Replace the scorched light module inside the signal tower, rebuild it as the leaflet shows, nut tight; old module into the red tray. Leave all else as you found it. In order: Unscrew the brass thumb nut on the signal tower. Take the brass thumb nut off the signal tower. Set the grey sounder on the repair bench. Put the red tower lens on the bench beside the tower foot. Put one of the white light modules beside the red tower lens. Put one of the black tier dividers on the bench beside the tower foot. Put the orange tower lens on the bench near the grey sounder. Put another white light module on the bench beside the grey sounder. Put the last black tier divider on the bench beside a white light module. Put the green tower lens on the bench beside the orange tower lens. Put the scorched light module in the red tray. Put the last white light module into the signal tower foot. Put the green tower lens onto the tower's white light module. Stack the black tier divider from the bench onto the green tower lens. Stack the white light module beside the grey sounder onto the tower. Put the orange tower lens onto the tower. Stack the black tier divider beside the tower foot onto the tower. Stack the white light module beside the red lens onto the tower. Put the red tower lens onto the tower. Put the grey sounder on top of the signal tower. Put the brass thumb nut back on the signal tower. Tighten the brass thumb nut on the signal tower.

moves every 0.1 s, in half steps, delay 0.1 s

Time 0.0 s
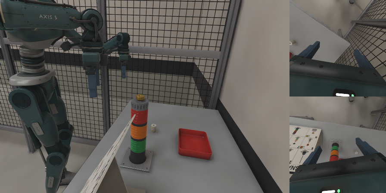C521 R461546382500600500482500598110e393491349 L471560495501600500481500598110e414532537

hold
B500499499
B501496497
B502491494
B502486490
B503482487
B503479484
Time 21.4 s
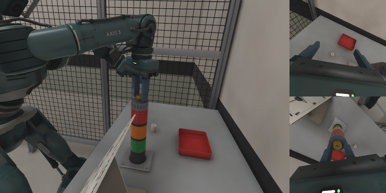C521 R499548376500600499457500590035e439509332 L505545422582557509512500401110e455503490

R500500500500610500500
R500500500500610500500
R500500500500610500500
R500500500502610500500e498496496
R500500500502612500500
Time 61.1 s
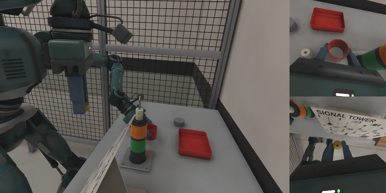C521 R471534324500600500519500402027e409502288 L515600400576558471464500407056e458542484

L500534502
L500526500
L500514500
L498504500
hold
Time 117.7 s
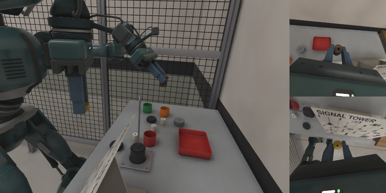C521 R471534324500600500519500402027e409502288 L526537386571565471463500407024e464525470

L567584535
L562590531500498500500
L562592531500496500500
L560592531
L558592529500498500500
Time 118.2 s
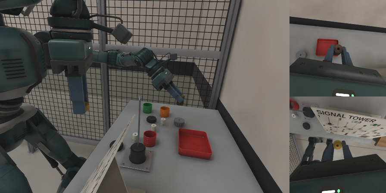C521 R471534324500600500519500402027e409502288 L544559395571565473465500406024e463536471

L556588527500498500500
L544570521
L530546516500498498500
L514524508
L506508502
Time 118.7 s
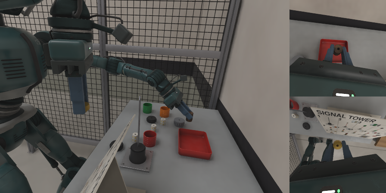C521 R471534324500600500519500402027e409502288 L556577402572564475467500406024e462542468

hold
hold
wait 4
L500498498
hold
hold
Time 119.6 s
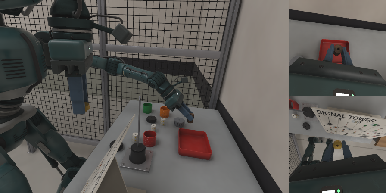C521 R471534324500600500519500402027e409502288 L556578401572564475467500406024e462542467

hold
L498516500
L498538500
L500564500
L500580498
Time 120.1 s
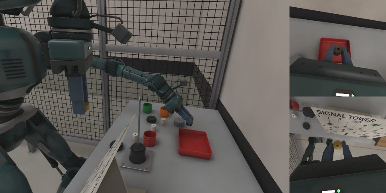C521 R471534324500600500519500402027e409502288 L556585401572564475467500406024e461545466

L498588498
L498584500
L498566500498500500500
L500546500
L500530500
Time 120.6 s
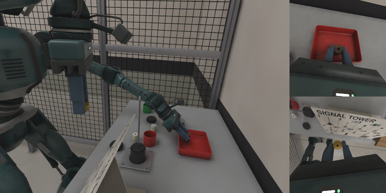C521 R471534324500600500519500402027e409502288 L556604401572564474467499406024e458553460

L500522500
L498512500
hold
hold
L498510502502500502522
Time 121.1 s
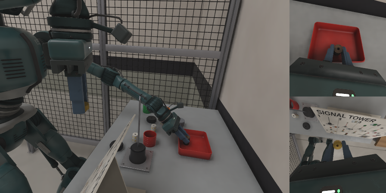C521 R471534324500600500519500402027e409502288 L556606401573563474467500406024e458554460

hold
hold
hold
hold
hold
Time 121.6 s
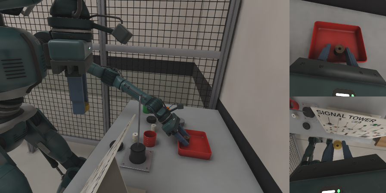C521 R471534324500600500519500402027e409502288 L556607401572564475467500406046e458554459

L498496500
L490482504
L478464510
L460450519498498498500
L440446531
L423462543498498498500
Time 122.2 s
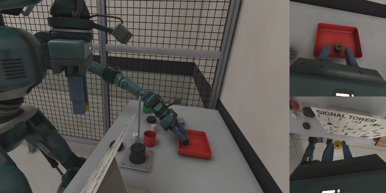C521 R471534324500600500519500402027e409502288 L549599404573564475468500405046e457553474

L411480553498496496500
L407492559498496494500
L409494559498496494500
L409496557498496494500
L413498555498496494500
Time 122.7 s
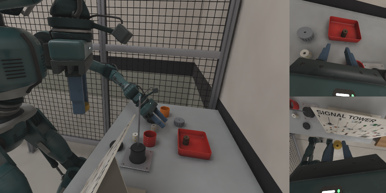C521 R471534324500600500519500402027e409502288 L526595418577560476471500404046e446556499

L429498543
L452498529500498498500
L476498516
hold
hold
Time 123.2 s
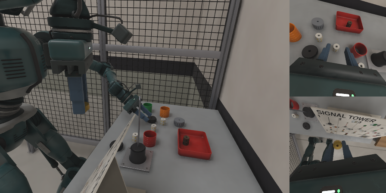C521 R471534324500600500519500402027e409502288 L512594427579557477472500404046e440555508

hold
hold
L512514496
L526530494
L534546493
L532552490
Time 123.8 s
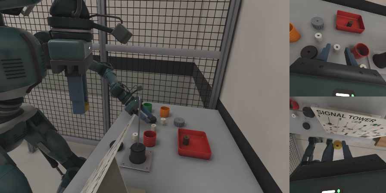C521 R471534324500600500519500402027e409502288 L516598426579558477472500404046e441558505

L524550492
L516542496
L508524498
hold
hold
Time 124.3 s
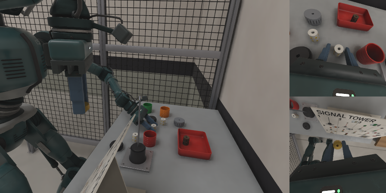C521 R471534324500600500519500402027e409502288 L521609425579558477472500404046e442561501

L500500500500500500467
L500500500
hold
hold
hold
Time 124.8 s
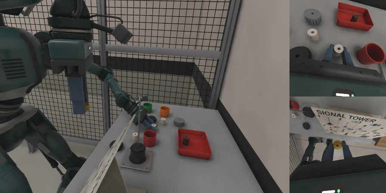C521 R471534324500600500519500402027e409502288 L521609425579558477472500404025e442561501

hold
L500496500
L500478500
L500456500
L502426500
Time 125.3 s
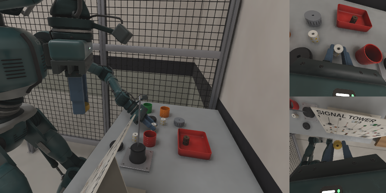C521 R471534324500600500519500402027e409502288 L521604424579557477472500404024e442559502

L502404500
L498394490e520450510
L492394478500502500500
L489398462500504500500
L485402450500506500500
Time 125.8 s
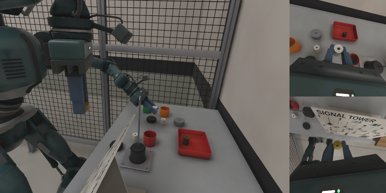C521 R471534324500600500519500402027e409502288 L519577420578557476471500404024e447548503

L481406442500506500500
L479410440500508500500
L479412440500508500500
L479410438500508500500
L479410438500506500500
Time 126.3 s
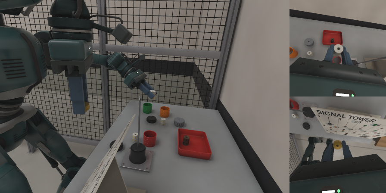C521 R471534324500600500519500402027e409502288 L514553404576558471464500407024e456539492

L481418442500506500500
L485434452500506500500
L488454468
L494476484498502500500
hold
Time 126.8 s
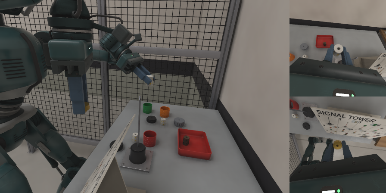C521 R471534324500600500519500402027e409502288 L510537393575558468461500408024e461531481

hold
L500500500
hold
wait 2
L494500484
L487500466
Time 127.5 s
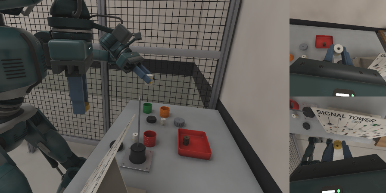C521 R471534324500600500519500402027e409502288 L509537392575557467461499408024e461531481

L479498442
L473500428
L473502430
L477508444
L486518468
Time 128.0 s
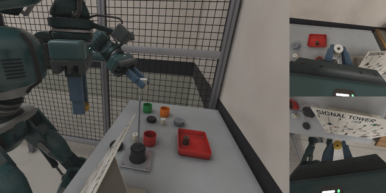C521 R471534324500600500519500402027e409502288 L503538376575558468461499408024e464530465

L494526488
L498528498
L500524500
L500516500
hold
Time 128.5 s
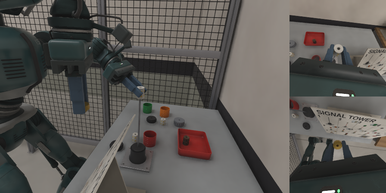C521 R471534324500600500519500402027e409502288 L503544374575557467461499408024e464533464

hold
hold
L500520502
L500544500
L500576500
L500596500
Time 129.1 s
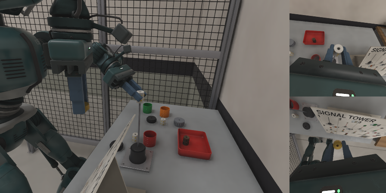C521 R471534324500600500519500402027e409502288 L503551374575557467461499408024e463538466

L498608500
L498610500
L498610500
L498602498
L498586498
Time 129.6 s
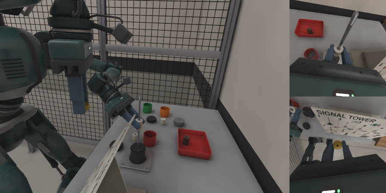C521 R471534324500600500519500402027e409502288 L503579374575558468461500408024e459552467

L498564500
L498542500
L498532500
hold
L498506498
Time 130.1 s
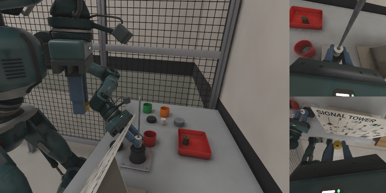C521 R471534324500600500519500402027e409502288 L503593374575557468461500408024e456557467

hold
hold
L498502500500500500522
hold
hold
L500498500
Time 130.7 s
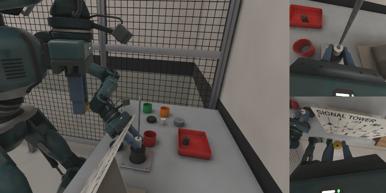C521 R471534324500600500519500402027e409502288 L502594374575557468461500408041e456557467

hold
hold
L492494504
L476488512
L458480521
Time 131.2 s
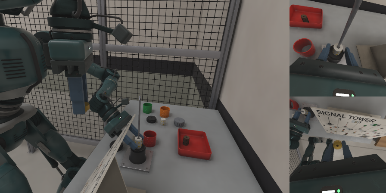C521 R471534324500600500519500402027e409502288 L500592375575557468461500408046e456557468

L444474529
L449476547500494500500
L471484572500484500500
L495494594500476500500
L512502606500472500500
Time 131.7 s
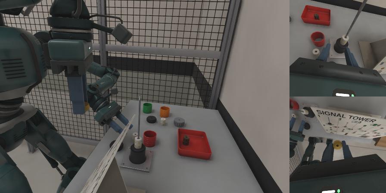C521 R471534324500600500519500402027e409502288 L491587390578557475470499405046e454557479

L520506610502470500532
L522506610502470502500
L522506612500470502500
L522506612500470500500
L522506610502470500500
